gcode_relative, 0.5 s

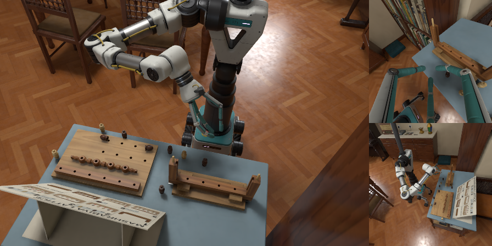R 502 -21 951, 35 61 -71, 33 -79 -51, 32, tips 0 -22 200, 19 11 200, -19 11 200. Base. Camera 1143 -52 1758, -63 -8 -77, -18 98 5

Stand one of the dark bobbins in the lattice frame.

G91 G1 X19.3 Y-22.7 Z-14.2 A-6.5 B-4.4 C0.9 S32.4
